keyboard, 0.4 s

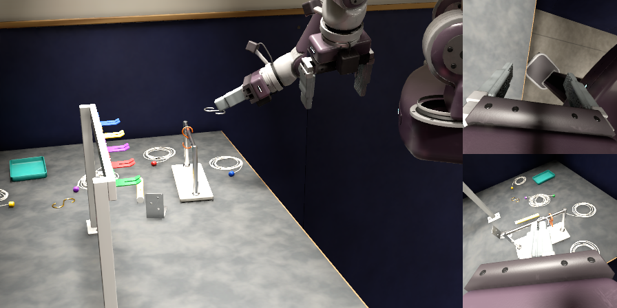R -27 426 1483, -88 48 6, 8 0 100, 2. L 182 298 1104, 2 90 43, 95 -15 26, 94. Base. Camera 1532, 0 35 94, 100 1 0

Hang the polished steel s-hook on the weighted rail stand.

R> s1 z2 L> s1 B -68 63 -2.8
